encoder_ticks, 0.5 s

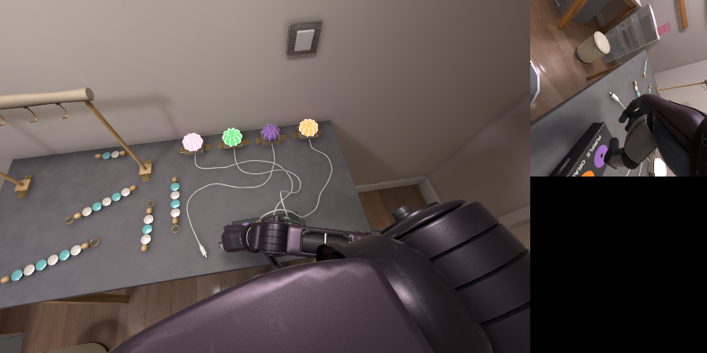R joints -3 34 -54 122 6 -55 -24, 289 -29 873, 38 -18 -91, 22 97 -10, 16, tips 14 20 91, 14 59 91, 5 36 62, -8 33 55, -18 33 50. Torso joints 829. Base. Head -24 62. Camera 109 -29 1531, 44 -19 -88, -40 -91 0
2015,2433,1437,3431,2117,1427,1781,16,14,20,91,14,59,91,5,36,62,-8,33,55,-18,33,50,829,0,0,2048,1776,2749

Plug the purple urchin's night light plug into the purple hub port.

2220,2379,1378,3289,2502,1340,1701,15,14,19,91,14,60,91,5,36,62,-8,33,55,-18,33,49,829,0,0,2048,1776,2749
